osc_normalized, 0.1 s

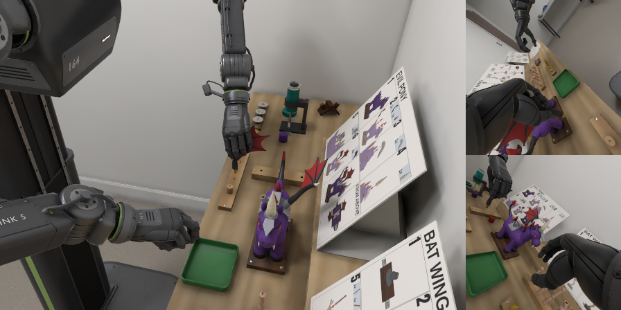R 341 -184 217, 28 20 -94, 82 46 35, 30, tips 12 18 104, 20 61 105, 5 61 105, -8 34 55, -18 33 50. L 375 123 197, 18 -5 -98, -9 99 -7, 2, tips 13 -32 104, 18 -49 106, 4 -46 105, -10 -43 101, -23 -44 91. Base. Camera 538 -635 796, -17 77 -62, 97 23 2

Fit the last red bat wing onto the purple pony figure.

[0.000, 0.000, 0.000, 0.000, 0.000, 0.000, 0.26, 0.000, 0.000, 0.000, 0.000, 0.000, 0.000, 0.000, 0.000, 0.000, 0.000, 0.000, 0.000, 0.000, 0.000, 0.000, 0.000, 0.000, 0.000, 0.000, 0.000, 0.000, 1.00, 0.000, 0.000, 0.000, 0.000, 0.000, 0.000, 0.000, 0.000, 0.000, 0.000, 0.000, 0.000, 0.000, 0.000, 0.000, 0.000, 0.000, 0.000]
